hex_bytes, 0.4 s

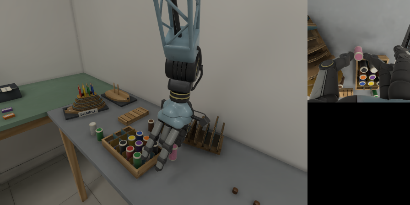R 77 386 433, -2 100 -3, -71 -3 -71, 24, tips 0 -25 176, 30 105 171, 0 22 178, -30 109 170. Base. Camera 477, 1 45 89, 100 -2 0

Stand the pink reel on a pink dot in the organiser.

56B8FD560800800800EFC8008008008007DD8138008008008007A6832800800800
